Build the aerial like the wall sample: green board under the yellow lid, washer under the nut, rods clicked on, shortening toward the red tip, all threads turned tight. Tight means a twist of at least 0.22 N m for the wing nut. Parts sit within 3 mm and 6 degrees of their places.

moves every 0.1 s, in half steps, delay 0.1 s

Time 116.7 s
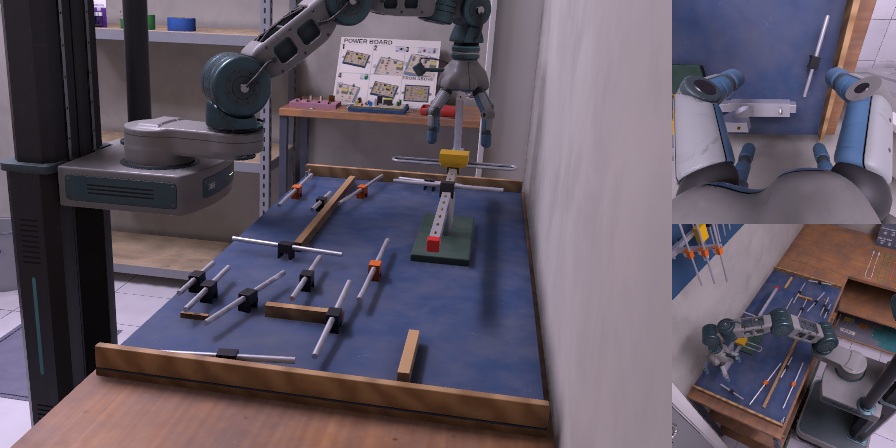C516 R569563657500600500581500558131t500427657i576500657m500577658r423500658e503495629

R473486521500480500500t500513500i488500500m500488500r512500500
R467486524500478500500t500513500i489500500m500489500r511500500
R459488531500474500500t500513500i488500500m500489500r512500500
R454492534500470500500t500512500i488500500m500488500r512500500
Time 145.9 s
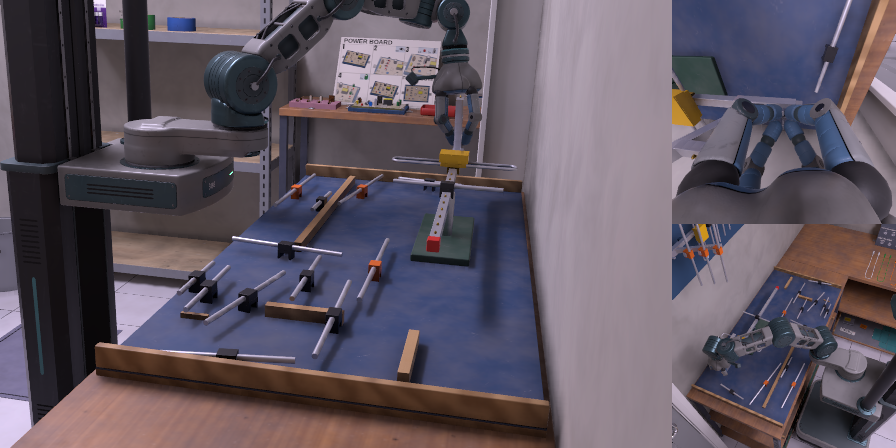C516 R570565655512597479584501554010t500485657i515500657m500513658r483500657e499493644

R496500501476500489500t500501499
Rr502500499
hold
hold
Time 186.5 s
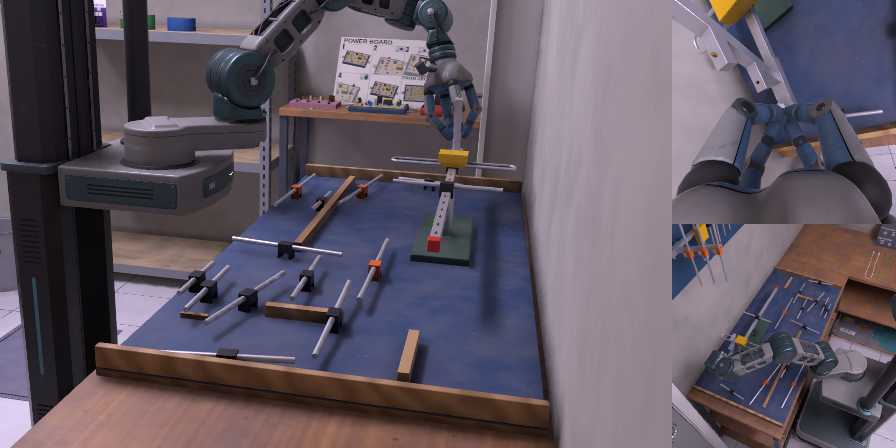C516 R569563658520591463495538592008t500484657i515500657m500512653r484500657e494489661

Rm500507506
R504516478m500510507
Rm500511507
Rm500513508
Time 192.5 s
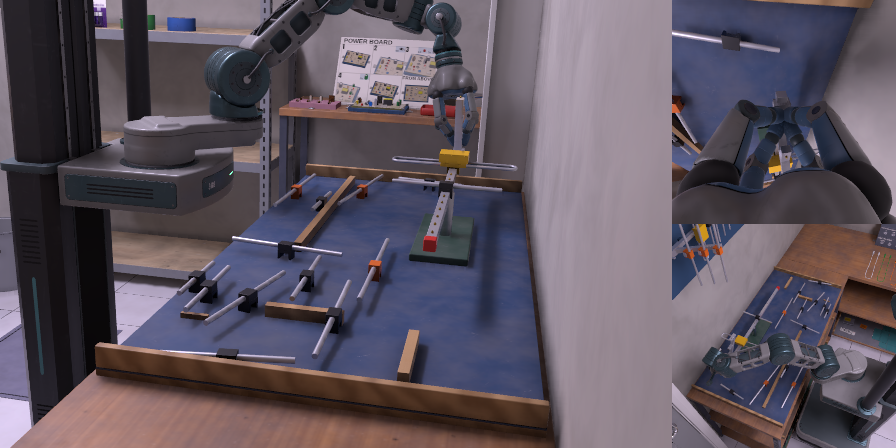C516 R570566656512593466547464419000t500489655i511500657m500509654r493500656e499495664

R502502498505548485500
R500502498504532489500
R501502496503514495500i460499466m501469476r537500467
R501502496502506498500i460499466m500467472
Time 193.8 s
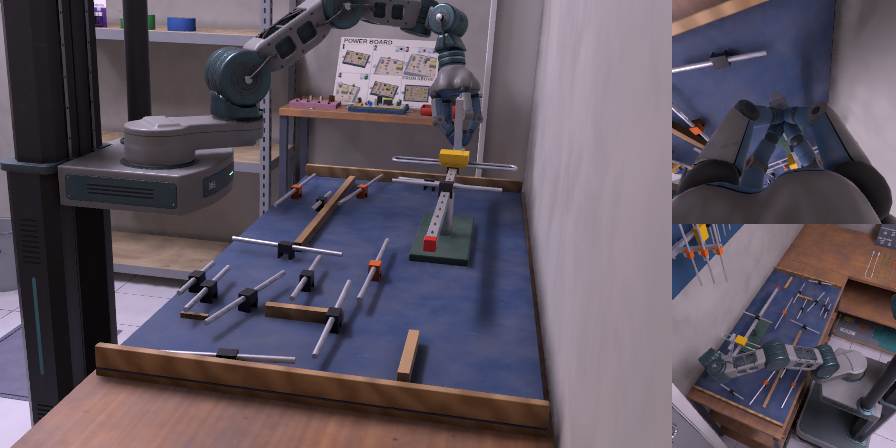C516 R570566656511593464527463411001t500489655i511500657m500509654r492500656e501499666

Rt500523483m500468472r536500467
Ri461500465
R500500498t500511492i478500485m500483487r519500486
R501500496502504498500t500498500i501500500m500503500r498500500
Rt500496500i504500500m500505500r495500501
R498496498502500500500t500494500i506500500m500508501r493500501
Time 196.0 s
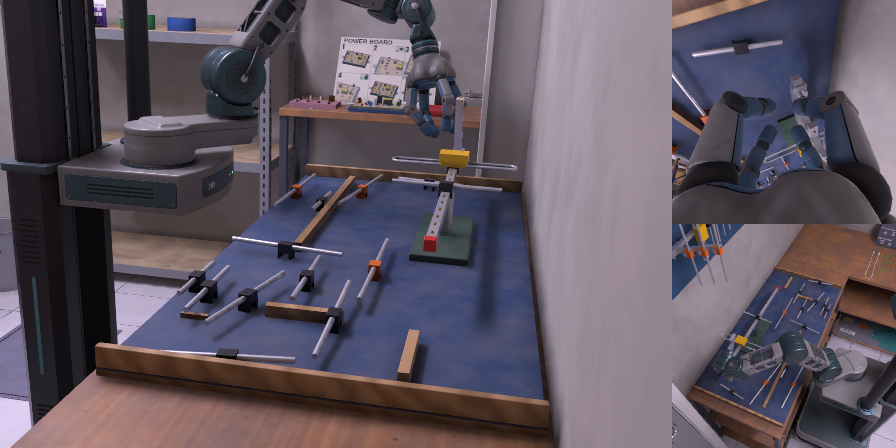C516 R557562658519591464528460413037t500472657i528500657m500528657r472500657e484482664

R397568483527492518500
R397572483529494520500
R397568485529494518500
R406558489525496517500
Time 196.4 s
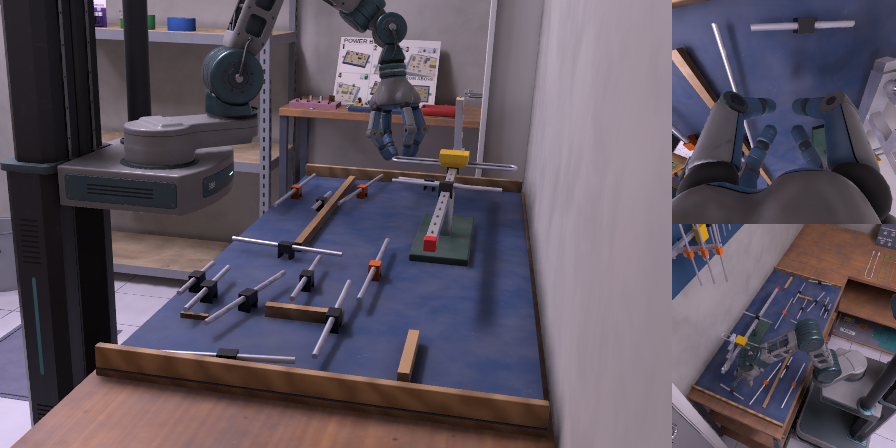C516 R535576655511598481536479409037t500472657i528500657m500528657r472500657e471473654

R421548488524496515500
R447538491520498512500
R469526494516498509500
R487512495511500506500
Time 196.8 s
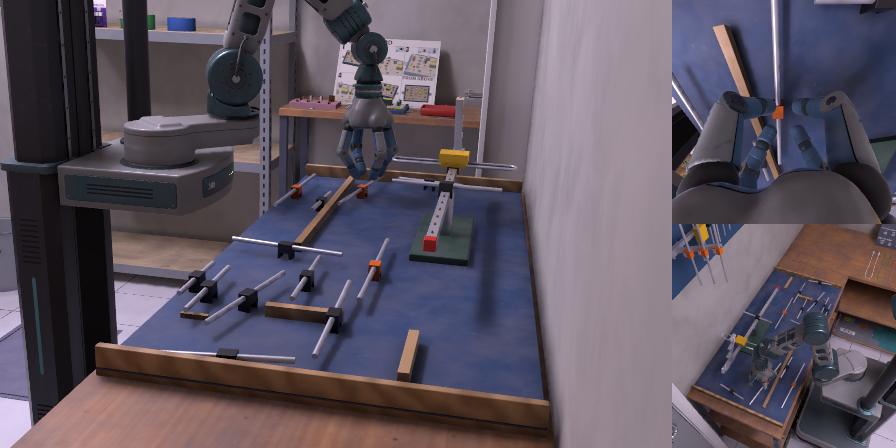C516 R519586654501600498539498408037t500472657i528500657m500528657r472500657e467471647

hold
hold
hold
hold
hold
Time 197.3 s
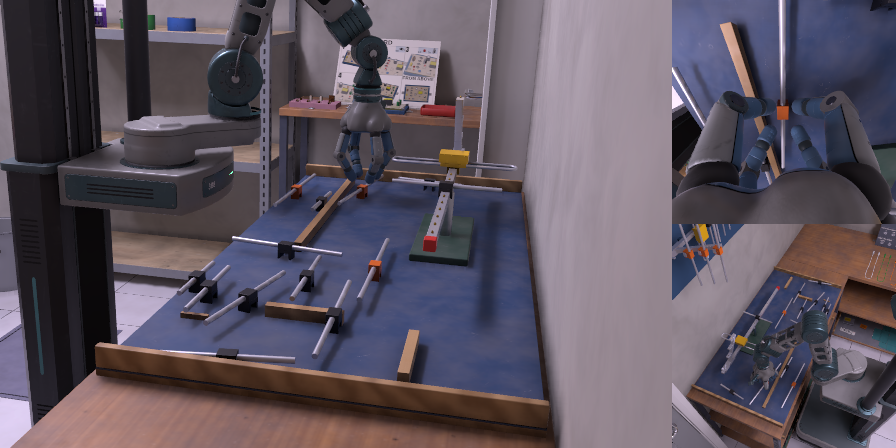C516 R519587654500600500539500408037t500472657i528500657m500528657r472500657e468471646

R500500498
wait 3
R498508498
R495518497498500502500
R496524497
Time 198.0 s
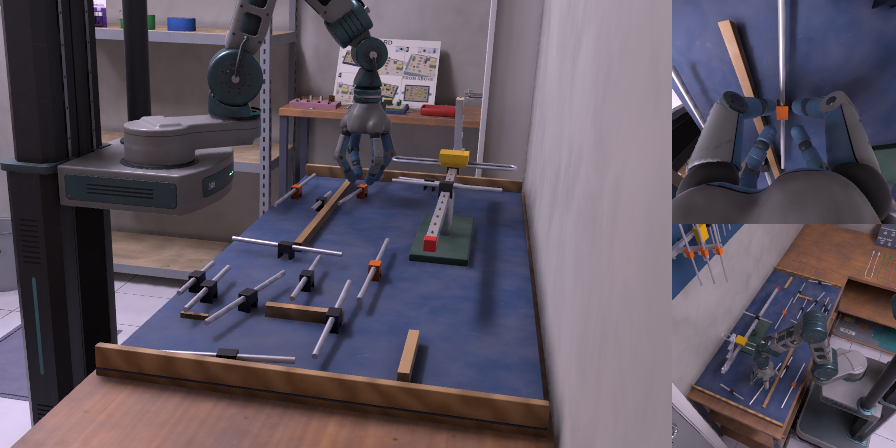C516 R519588653500600500539500408037t500472657i528500657m500528657r472500657e469472646

R498528500
R500524500
R500516500
hold
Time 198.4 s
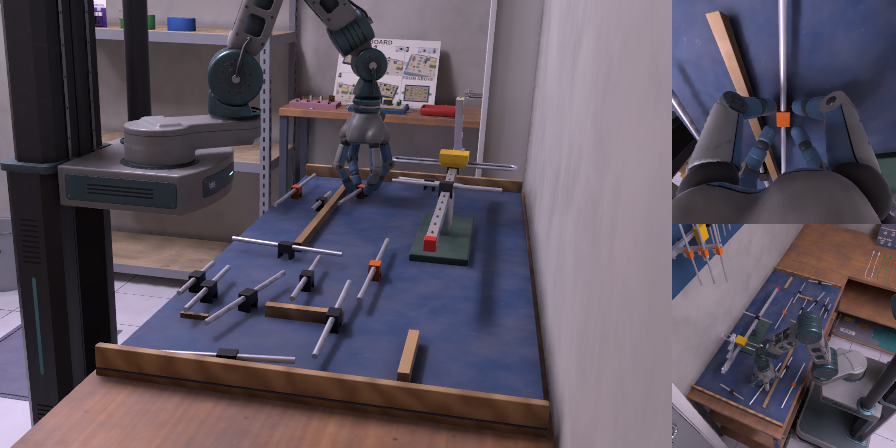C516 R519593653499600499539500408037t500472657i528500657m500528657r472500657e472473647

hold
hold
Rt500505500i496500500m500495500r505500500
hold
Rt500505500i496500500m500495500r505500500
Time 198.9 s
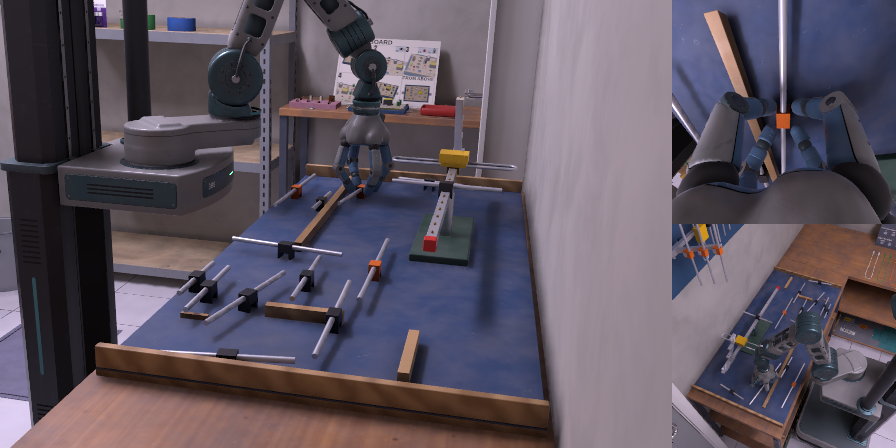C516 R519593653500600499539500408032t500475657i526500657m500526657r475500657e473473647

Rt500505500i496500500m500495500r505500500
Rt500503500i496500500m500495500r505500500
Rt500501499i499500499m500498499r502500499
Rt500504498i495500498m500494497r506500497
Rt500507496i490500495m500489494r511500494
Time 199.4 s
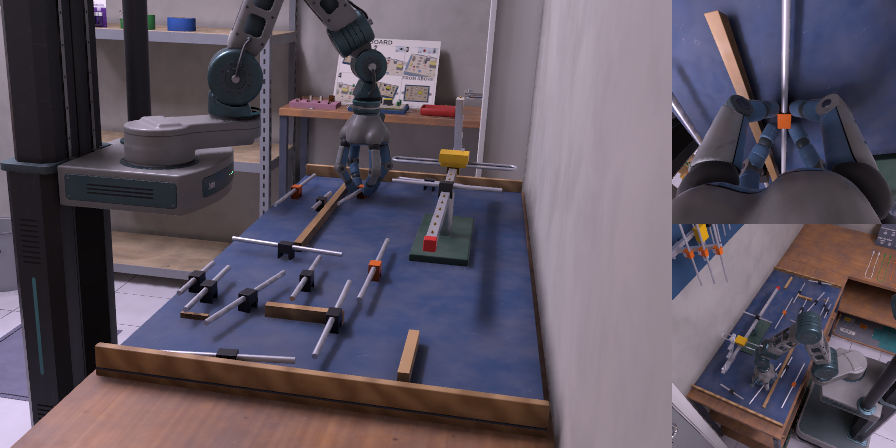C516 R519593653500600499539500408026t500478658i523500658m500523658r478500658e473473647

Rt500509496i488500495m500487494r512500494
hold
Rt500507497
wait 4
R500500502
hold
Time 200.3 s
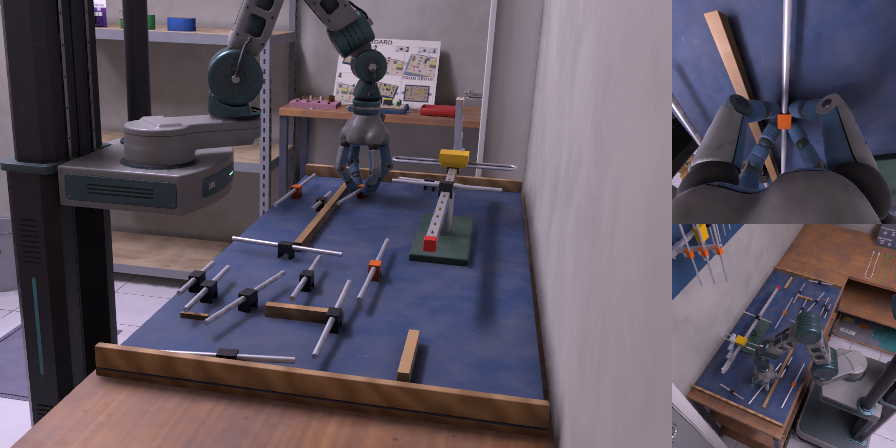C516 R519593653500600499539500408024t500479657i523500657m500522657r479500657e473473647

hold
hold
R500490500500498500500
R502478502500494500500
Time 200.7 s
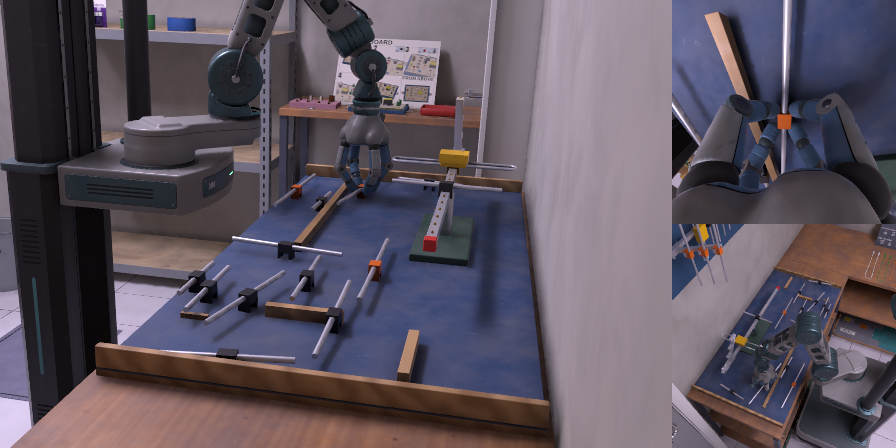C516 R519593653499600499539500408024t500479657i523500657m500522657r479500657e473473647

R508464512500484500500
R516452524500470500500
R525436538500454500500
R532422545500442500500
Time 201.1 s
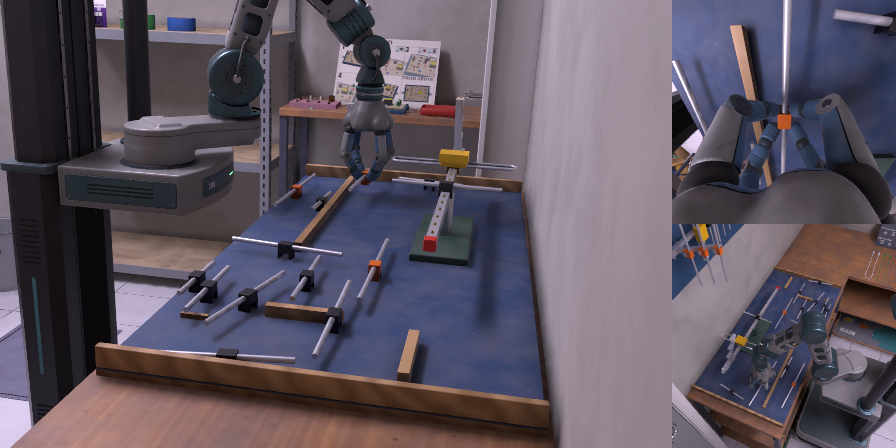C516 R521585657500600499554499416024t500479657i522500657m500522657r479500657e469471647

R537416548500436500500
R544416547502432502500
R550418545502432502500
R556420536500432502500
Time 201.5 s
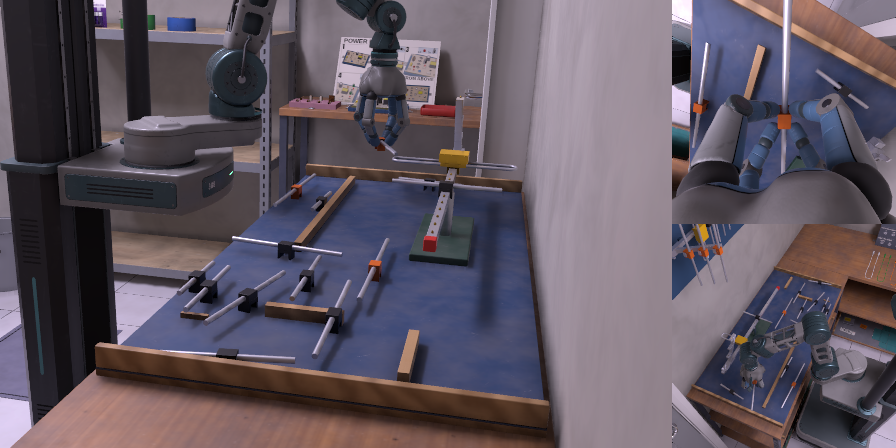C516 R529567667500600500587500450024t500479657i522500657m500522657r479500657e467471647

R565426519500432500500
R573436500500430500500
R581452471500432500500
R584468447500434500500
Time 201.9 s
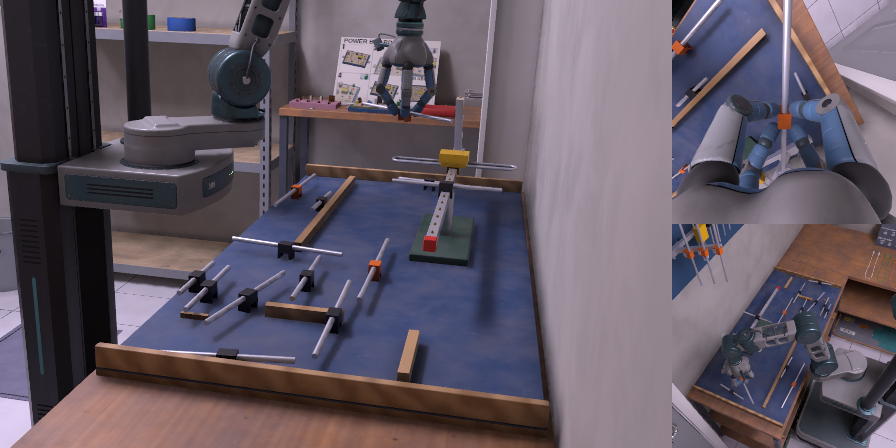C516 R543552670500600499600500499024t500479657i522500657m500522657r479500657e475473647

R584484425502440500500
R582496415500444500500
R572504416500452500500
R559510428500462500500
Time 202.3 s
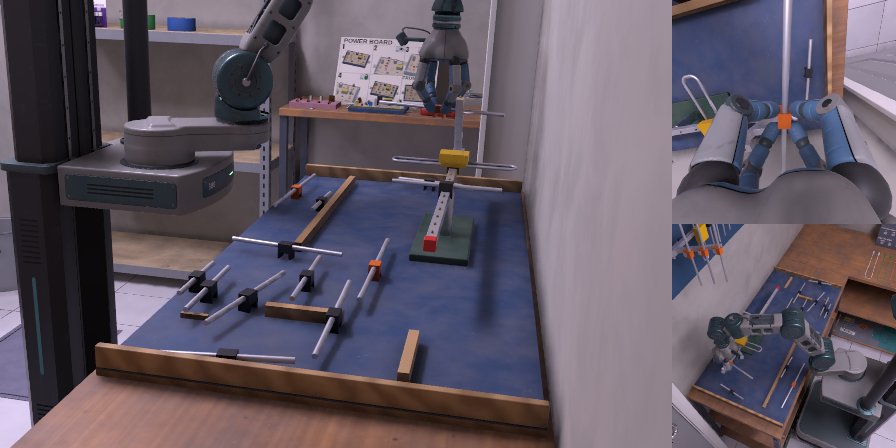C516 R562549652499600500590501545024t500479657i522500657m500522657r479500657e492480638

R541514447500474498500
R525516468500486498500
R509508487500494498500
R503502496
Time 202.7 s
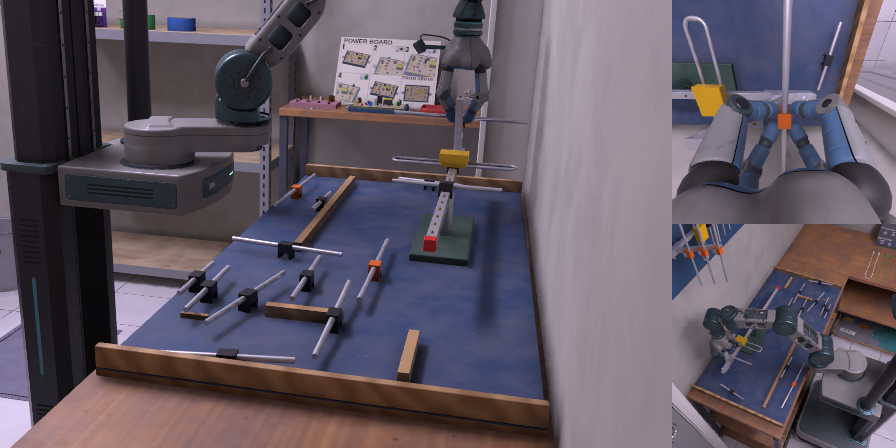C516 R568551645499600500583500556024t500479657i522500657m500522657r479500657e497484634

hold
hold
R498500500
R499502496
R498504491
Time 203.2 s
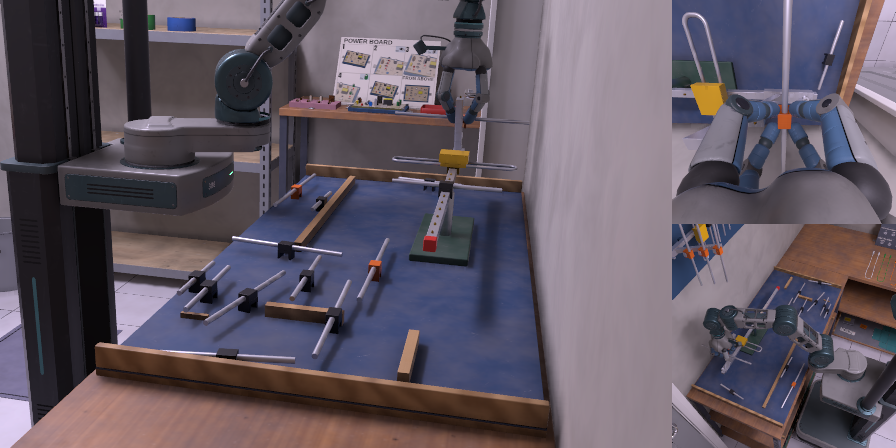C516 R568551644500600500583500556024t500479657i522500657m500522657r479500657e497483634

R498506489
R498506489
R498508491t500505498i490500495m501489495r509500496
R499510494t500506498i489500495m501488495r510500496
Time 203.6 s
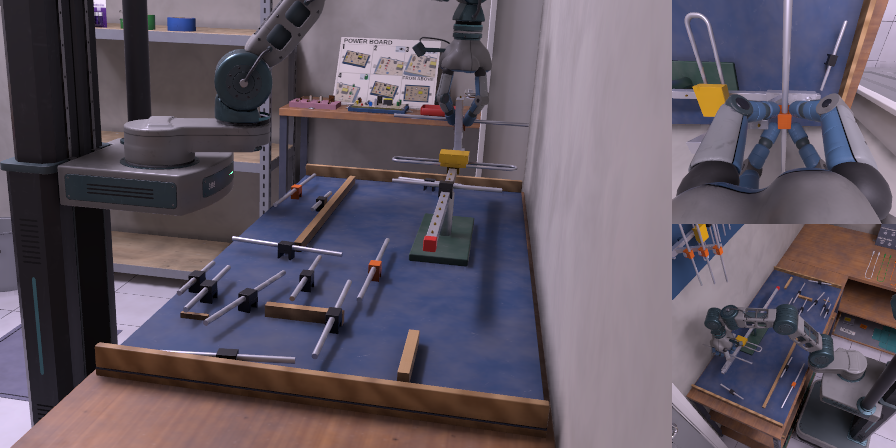C516 R568552643500600500583500556024t500479657i522500657m500522657r479500657e497483633

R501510496i488500494m501488494r511500495
R500510498t500504498i492500496m501492496r507500496
R500512500i492500497m501492496r508500497
R500512500m501492496
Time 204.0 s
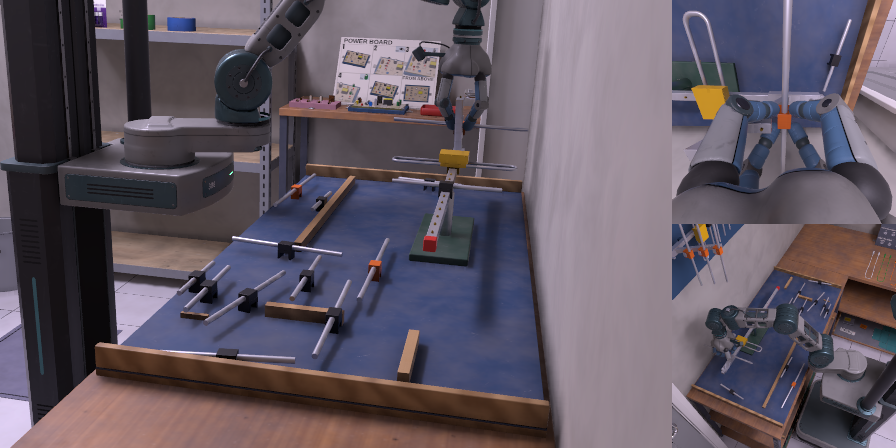C516 R568555642500600500583500556024t500479657i522500657m500522657r479500657e497483632

R500512500m501492497
R500512500
R500514500t500505498i490500496m501490496r509500496
R500518500t500506498i489500495m501489495r510500495
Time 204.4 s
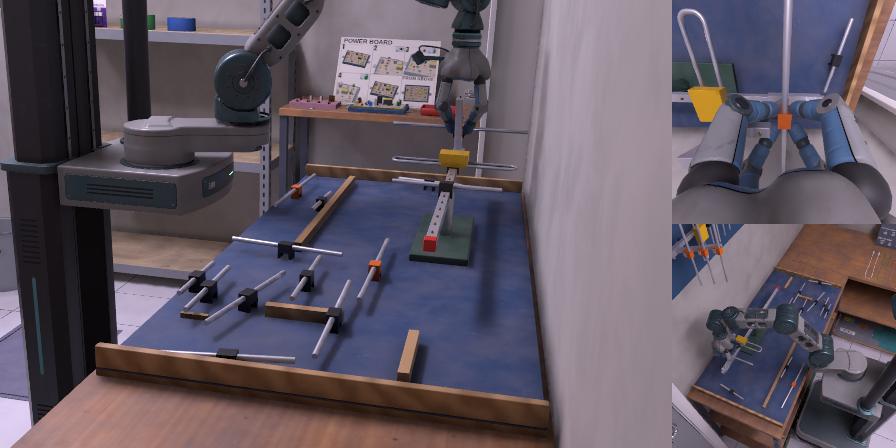C516 R568556642500600500583500556024t500479657i523500657m500522657r479500657e497483632

R500522500i488500495m501488495r511500495
R500522500t500506498m501488495
Rm501489495r510500496
Rm501489496
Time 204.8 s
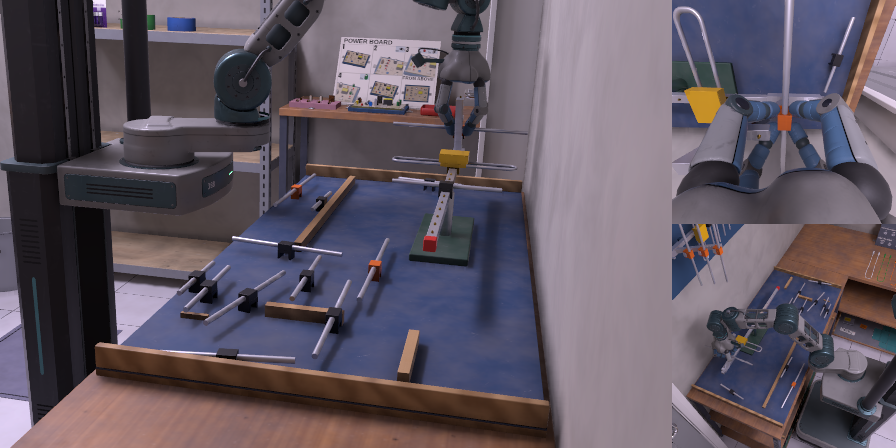C516 R568558642501600500583499556023t500479657i523500657m500521657r480500656e497483632

Rt500507497i489500495m500489495r511500495
hold
R500512498t500503499i495500498m500495498r505500498
R500504500t500499500i500500501m500501500r499500500
R500502500t500497500i502500500m500502500r497500500
R500502500t500496500i504500500m500504500r496500500
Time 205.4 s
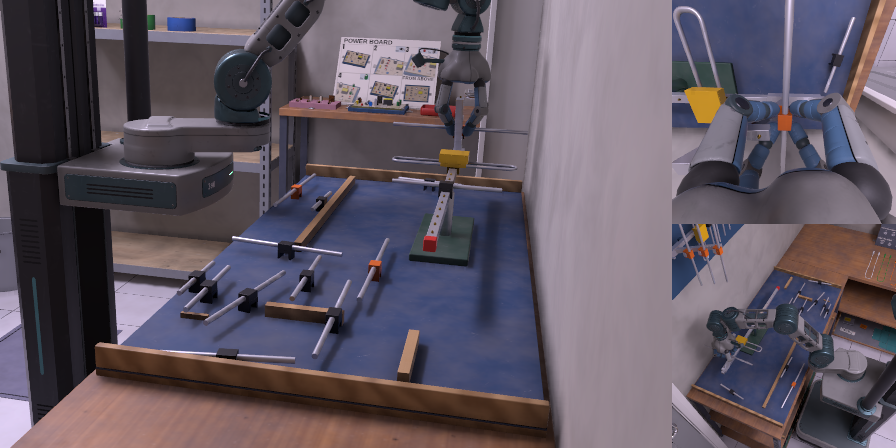C516 R568558642500600500583500556025t500479657i524500657m500522657r479500656e497483632

Rt500491500i508500499m500509500r490500500
Rt500490501i508500500r491500501
Rt500494501i504500501
Rt500500501i500500501m500501501r500500501
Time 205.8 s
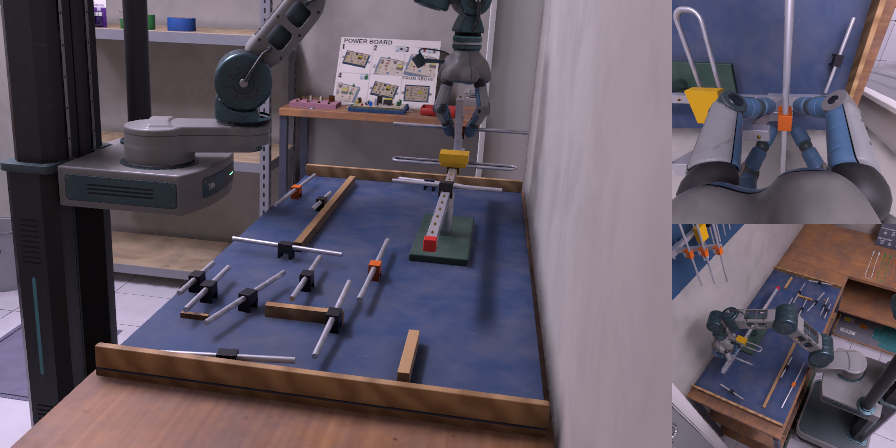C516 R568558642500600500583500556041t500470657i531500657m500530657r471500657e497483632

R499492504t500502500i498500500m500498500r502500500
R502482511t500505498i492500497m500492498r508500497
R500462520500502500500t500502499i497500499m500498499r502500499
R496444530500506500500t500504498i494500498m500495498r505500498
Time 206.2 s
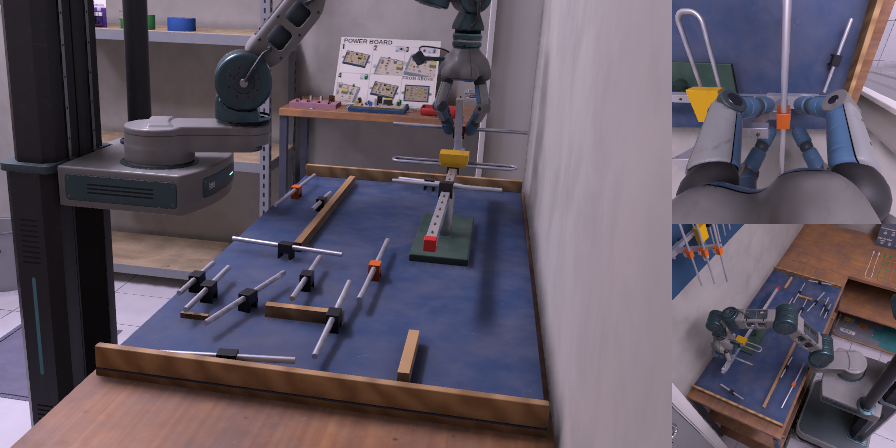C516 R568556643500600500583500556039t500470657i530500657m500529657r472500657e497483633

R482432527500510500500t500500501i500500501m500501501r499500501
R465428513500518500500t500502499i496500499m500496499r504500499
R445434487500528500500t500505498i492500497m500492497r508500497e448466504
R428444461500536502500t500500501i499500500m500500501r500500501e430458492
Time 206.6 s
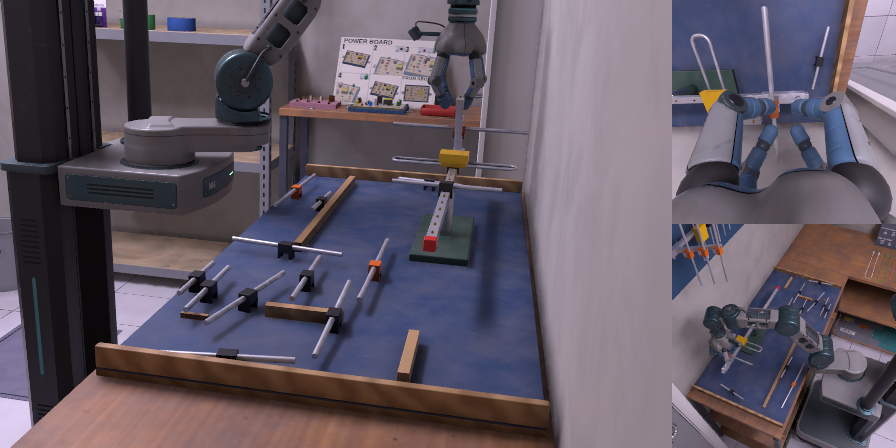C516 R564543648500600500587500549034t500473657i526500656m500526656r474500656e493481635

R423458436500542502500t500501501i498500500m500498500r502500500e423460476
R428474412500544502500t500497502i506500503m500506503r493500503
R442494394500544502500t500498501
R458510385500542502500
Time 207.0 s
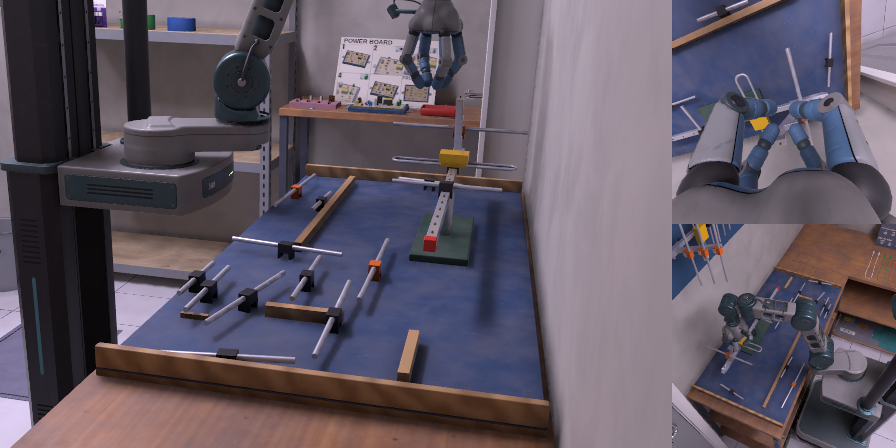C516 R549533635501600500598499522030t500474657i523500656m500523656r477500656e477472631

R471524382500540502500
R477532379500538502500
R483538380500536500500i501500500
R485542383500534500500
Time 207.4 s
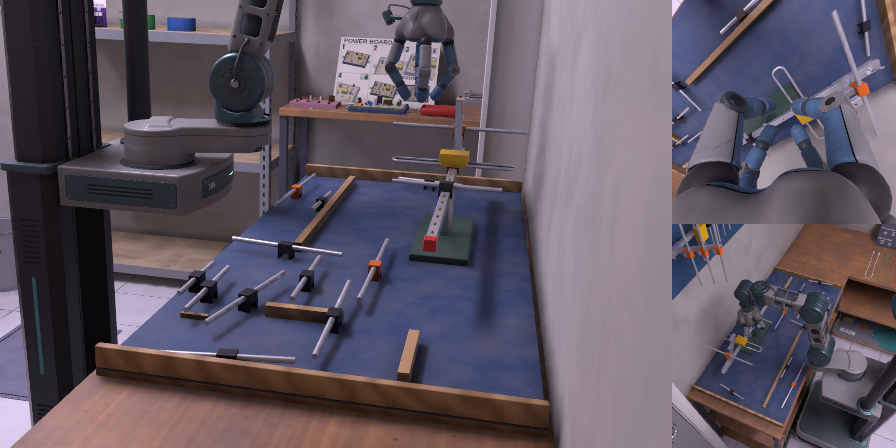C516 R542538608500600500599500489036t500472658i527500657m500527657r472500657e471470620

R482546384498534500500
R480550388498534500500
R477552389498534500500
R475556391500534500500
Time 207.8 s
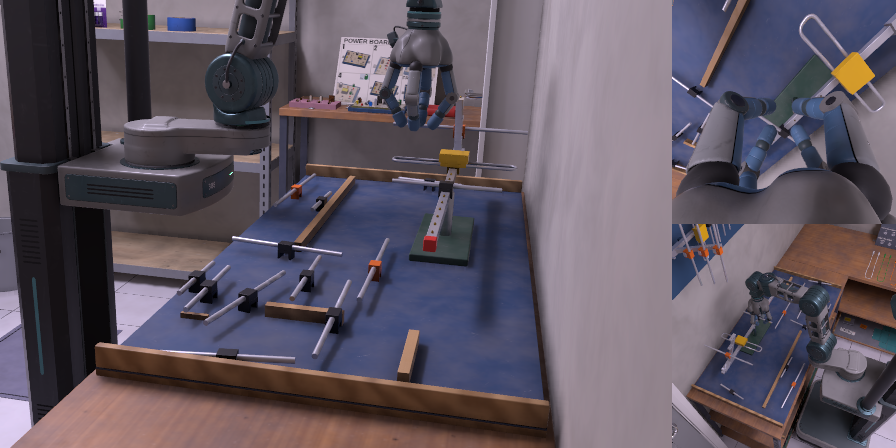C516 R538549583500600500593500464036t500472658i528500657m500527657r472500658e473471610

R471558392500534500500
R468558394498534500500
R466560397498534500500
R463562401498534500500
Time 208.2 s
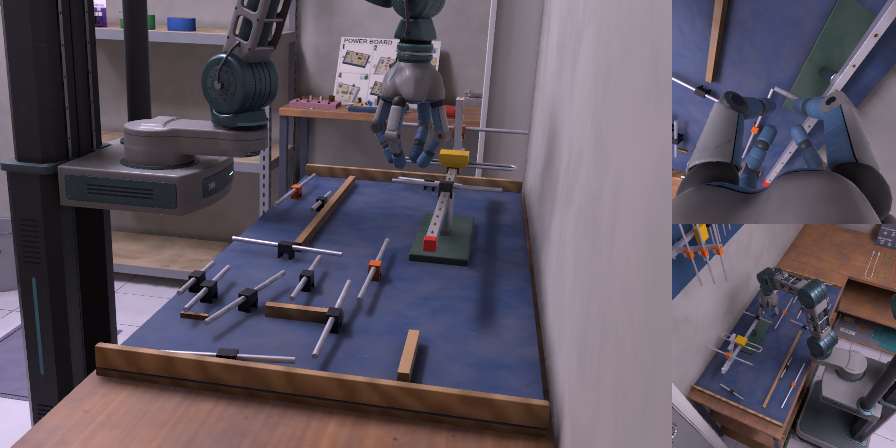C516 R532559563500600500583500444036t500472658i528500657m500527658r472500658e475473601

R461564400498534500500
R460566402498534500500
R462566413500532498500
R468564426500526498500
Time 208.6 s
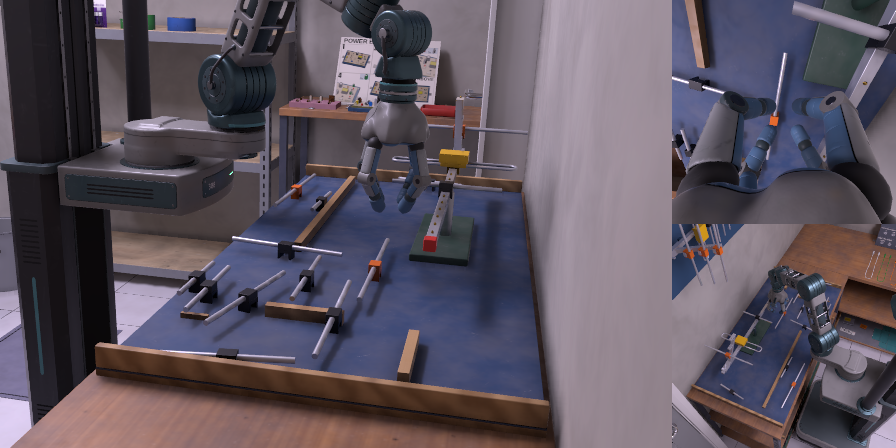C516 R524573542499600500566500425036t500472658i528500657m500527658r472500658e478477587

R478552449498518500500
R489538471498510500500
R496522489
R496508497498502500500
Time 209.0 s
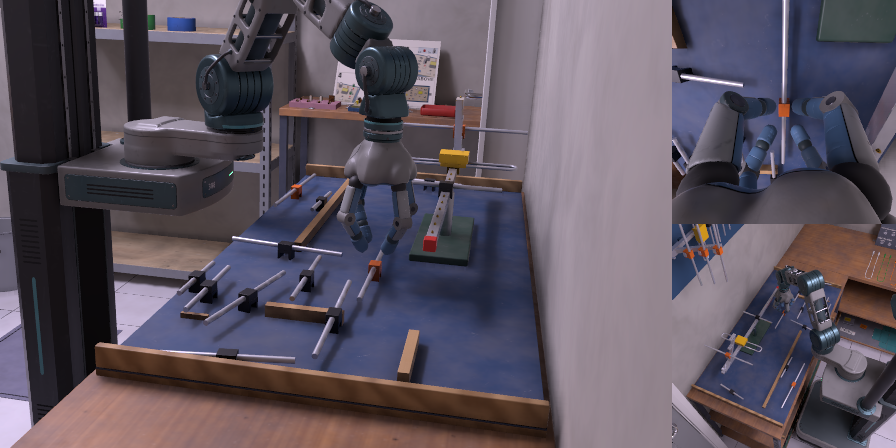C516 R519585530500600500555500416036t500472658i528500657m500527658r472500658e480483576

hold
hold
R502502500
R502510500
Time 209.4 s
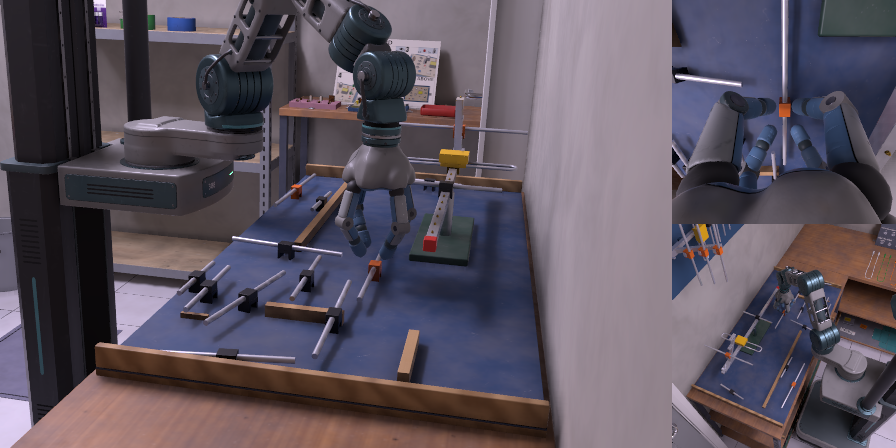C516 R519586529500600499554500416036t500472658i528500657m500527658r472500658e480482577

R502518500
R502526500
R500530500
R500524500
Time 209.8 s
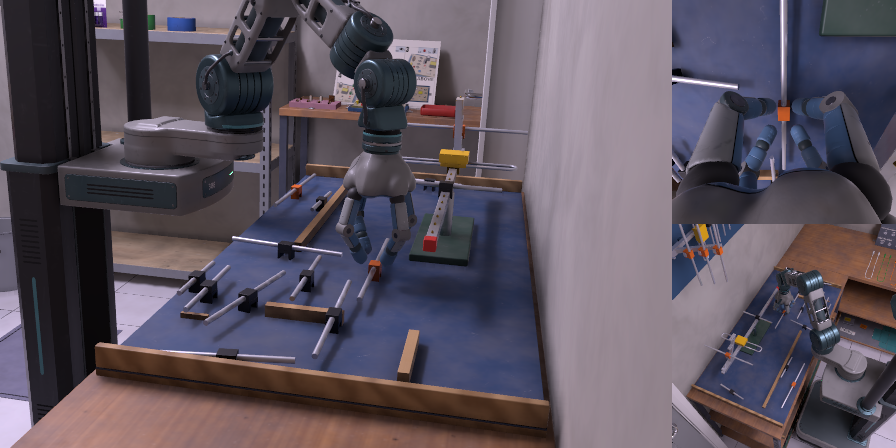C516 R519590529500600500554500416036t500472658i528500657m500527658r472500658e481484575

R500516500500500498500
hold
hold
R500500500
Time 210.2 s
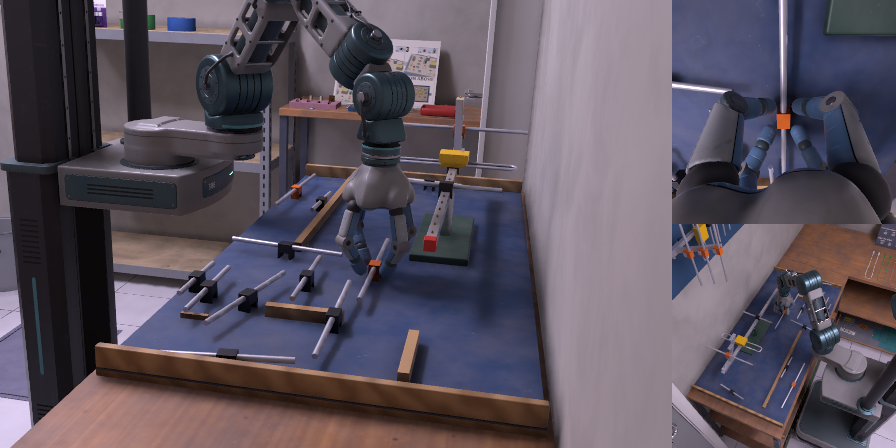C516 R519593529500600500554500416036t500472658i528500657m500527658r472500658e482485574

Rt500505500i495500500m500495500r505500500
hold
Rt500505500i495500500m500495500r505500500
Rt500505500i495500500m500495500r505500500
Rt500501500i495500500m500499500r503500500
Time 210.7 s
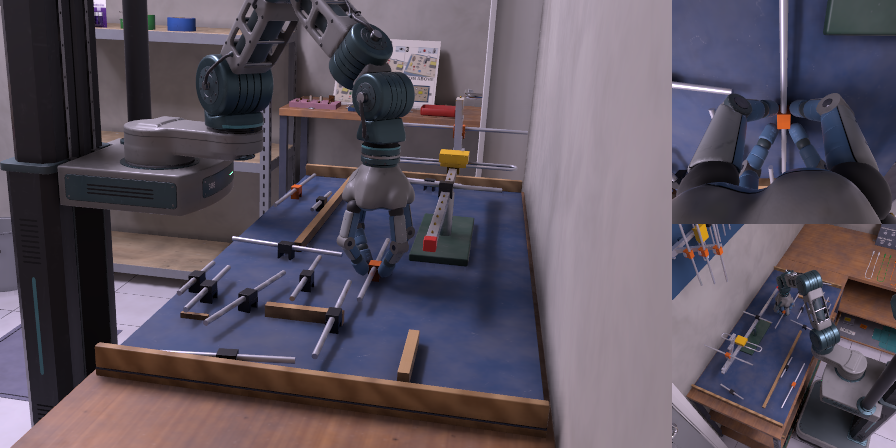C516 R519593530500600500554500416027t500477658i523500658m500523658r476500658e482485574

Rt500502499i497500499m500497499r503500499
Rt500505497i493500496m500492496r508500496
Rt500509496i489500494m500487494r512500494
Ri488500494m500487494r513500494
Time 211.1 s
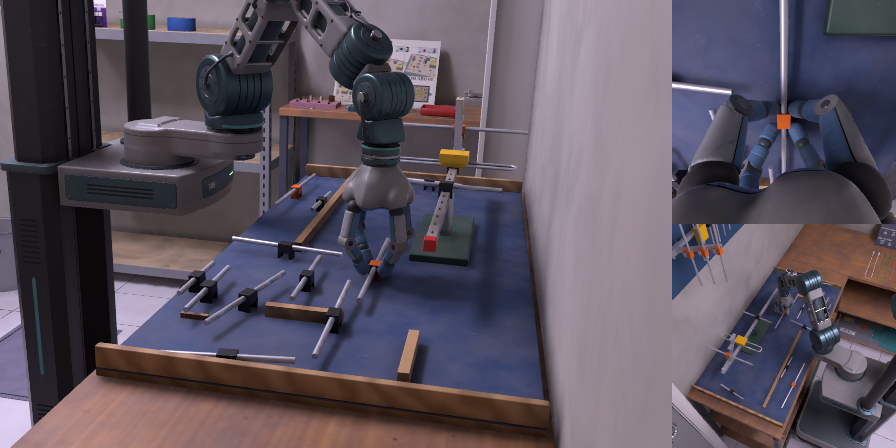C516 R519593530500600500554500416025t500478657i522500657m500522658r478500658e482485574

hold
hold
R500490502500498500500
R499480506500496500500
R498466522500488500500
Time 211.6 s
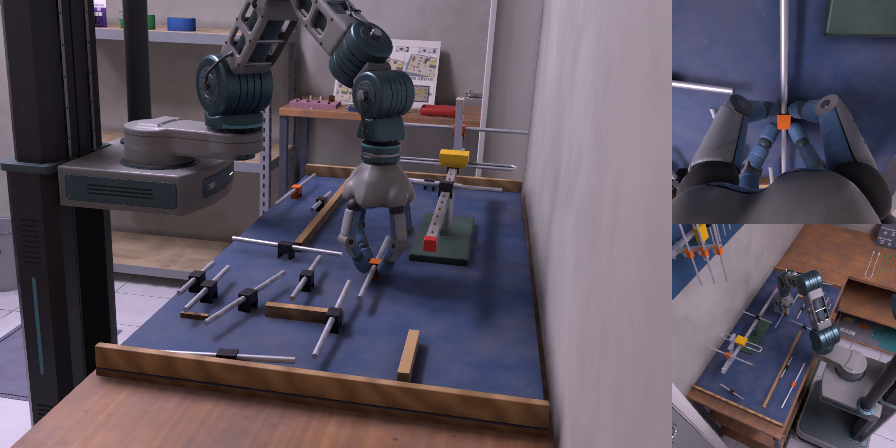C516 R519591530500600500555500417024t500479657i521500657m500522657r478500657e481484575

R498452538500478500500
R500436561500468500500
R503424578500460502500
R506420591500458502500
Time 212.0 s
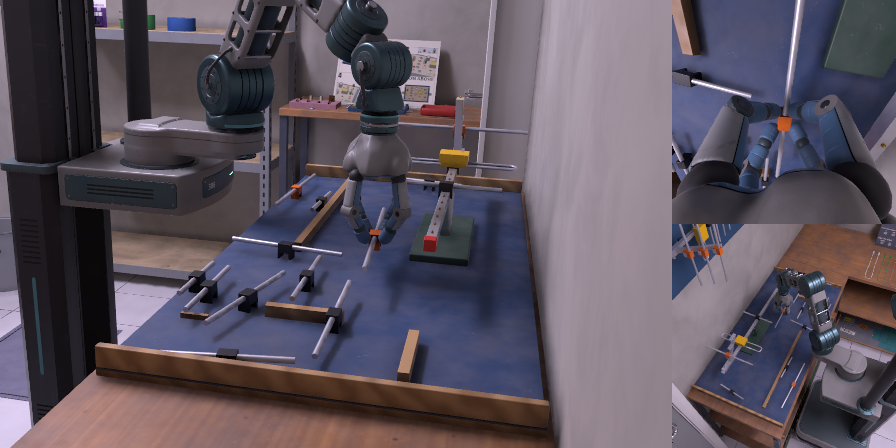C516 R519581539501600499569499428021t500482656i519500656m500522657r477500658e477479583

R509422596502458502500t500503498i494500497
R512424600502460502500t500502499i497501499m499487494r513501494
R516428603502462500500t500501500i498501499m499487494r514501494
R519432608502466500500i498501499m499487494r514501494e473486572
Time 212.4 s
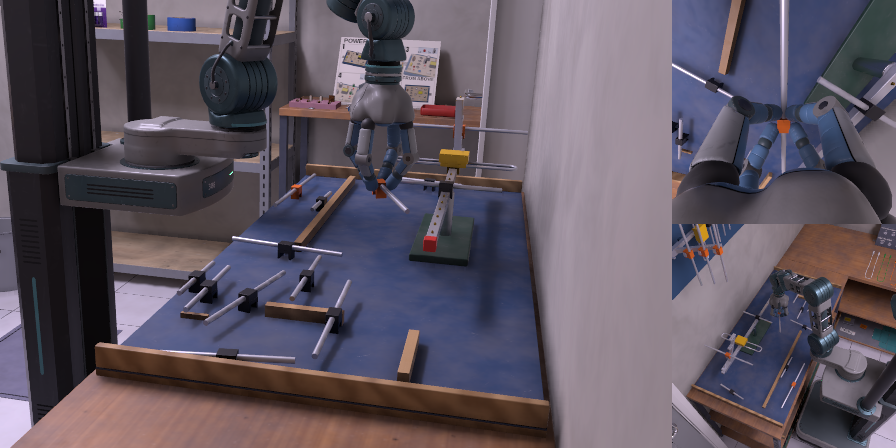C516 R521564560501600499588499452019t500484655i516500655m500522657r477500658e470471600

R523436609502468502500i497501499m498487494r514501494
R529440610502470502500i497502499m498487494r514502493
R533444611502472500500i497502499m498487494r514502493
R537446611502474500500i498502499m497487494r514502493
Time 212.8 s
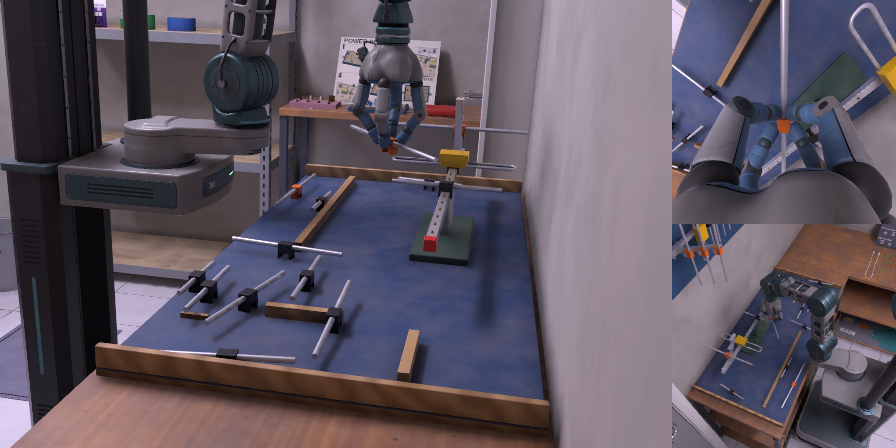C516 R527549586501600500597499476020t500483656i516500655m500522657r478500658e463469617

R540448614500474500500i498502499m497486493r514502493
R545454613500474500500i498502499m497486493r514502493
R547456611502472500500i498503499m497486493r514503493
R554458607502470502500t499501499i498503499m497486493r514503493
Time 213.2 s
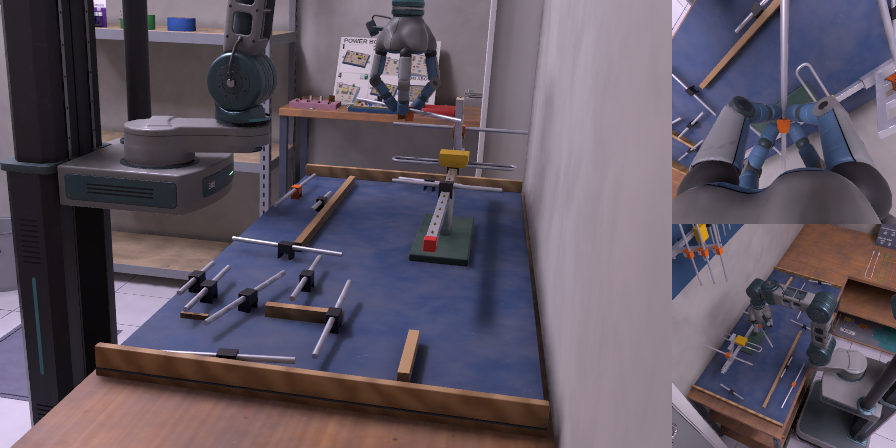C516 R535540607501600499600499492019t500483656i516500655m500522657r477500657e464469623

R561462604500468500500i499503499m497486493r514503493
R571468596500462500500t499500500i499503500m497486493r515503493
R579474585502454500500t499500500i499503500m496486493r515503493
R585490564502450500500t499500500i499503500m496486493r515503493
